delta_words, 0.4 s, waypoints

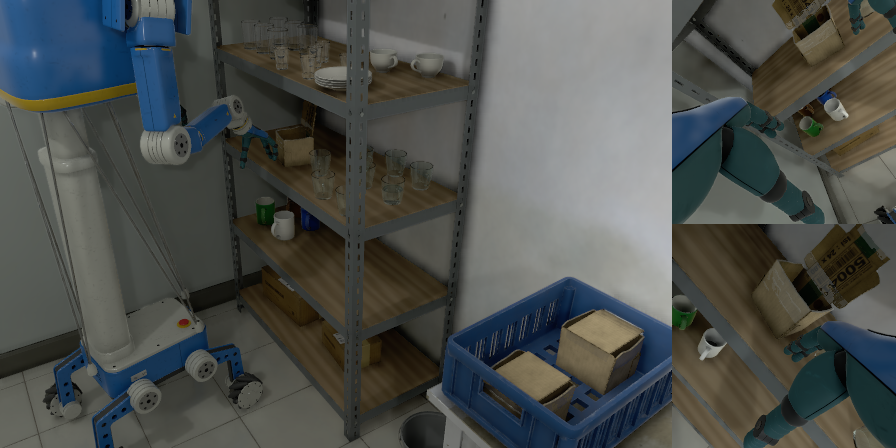R -254 709 1799, 0 100 0, 73 0 68, 96, tips 15 -12 123, 21 106 124, 4 106 125. L -548 622 1880, 0 100 0, -73 0 -68, 96, tips 15 12 123, 21 -106 124, 4 -106 125. Base. Camera 771, 0 46 89, 100 0 0

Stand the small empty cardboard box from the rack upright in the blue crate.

R down 17 away 1 tipaway 0 L down 18 B500500500
